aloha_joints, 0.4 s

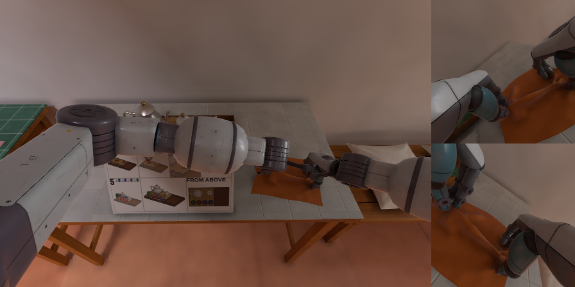R joints 63 71 -86 113 24 -47 73, 576 -366 20, 0 -1 -100, 100 -4 0, 45, tips 21 25 153, 30 90 155, 6 90 154. L joints 81 12 -101 100 29 -75 89, 592 -194 60, -1 -1 -100, -98 19 1, 0, tips 21 -49 154, 29 -67 156, 6 -63 155. Torso joints 547. Base. Head 0 49. Camera 134 1 723, 66 0 -75, 0 -100 0
[1.412, 0.217, -1.766, 1.738, 0.510, -1.310, 1.561, 0.00, 0.021, -0.049, 0.154, 0.029, -0.067, 0.156, 0.006, -0.063, 0.155, 1.092, 1.237, -1.502, 1.978, 0.414, -0.827, 1.273, 0.38, 0.021, 0.025, 0.153, 0.030, 0.090, 0.155, 0.006, 0.090, 0.154, 0.547, 0.000, 0.000, 0.000, -0.001, 0.849]

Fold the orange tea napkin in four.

[1.414, 0.216, -1.765, 1.736, 0.511, -1.311, 1.559, 0.00, 0.023, -0.068, 0.148, 0.029, -0.052, 0.150, 0.006, -0.056, 0.152, 1.092, 1.233, -1.503, 1.971, 0.414, -0.827, 1.271, 0.20, 0.021, 0.030, 0.153, 0.030, 0.083, 0.155, 0.006, 0.083, 0.154, 0.546, 0.000, 0.000, 0.000, -0.001, 0.849]
